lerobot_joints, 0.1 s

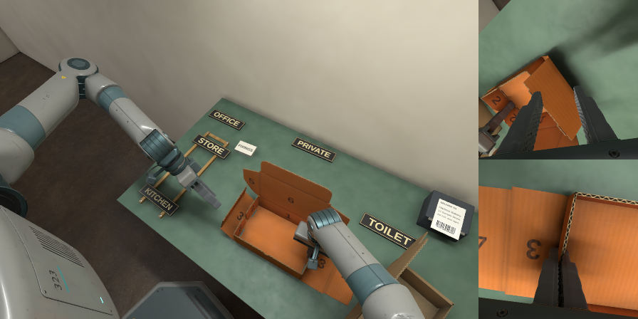R joints 80 40 -115 95 78 -59 47, 581 -255 15, 0 0 -100, -23 97 0, 2. L joints 77 44 -105 131 53 -50 84, 466 65 145, 18 -48 -86, 26 86 -43, 46. Torso joints 814. Base. Camera 287 -339 946, 35 46 -81, 71 -70 -9
{"right_j1.pos": 79.7, "right_j2.pos": 39.5, "right_j3.pos": -115.5, "right_j4.pos": 95.0, "right_j5.pos": 77.6, "right_j6.pos": -59.1, "right_j7.pos": 47.2, "right_grip.pos": 2, "left_j1.pos": 77.2, "left_j2.pos": 44.3, "left_j3.pos": -105.2, "left_j4.pos": 131.0, "left_j5.pos": 52.7, "left_j6.pos": -50.0, "left_j7.pos": 84.2, "left_grip.pos": 36, "t1.pos": 814.2, "forward.pos": 0.0, "left.pos": 0.0, "turn_left.pos": 0.0}

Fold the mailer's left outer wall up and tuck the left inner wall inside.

{"right_j1.pos": 79.0, "right_j2.pos": 39.1, "right_j3.pos": -115.6, "right_j4.pos": 94.0, "right_j5.pos": 77.6, "right_j6.pos": -58.7, "right_j7.pos": 47.0, "right_grip.pos": 0, "left_j1.pos": 60.0, "left_j2.pos": 49.8, "left_j3.pos": -98.1, "left_j4.pos": 132.1, "left_j5.pos": 31.6, "left_j6.pos": -48.1, "left_j7.pos": 104.8, "left_grip.pos": 36, "t1.pos": 813.6, "forward.pos": 0.0, "left.pos": 0.0, "turn_left.pos": 0.0}
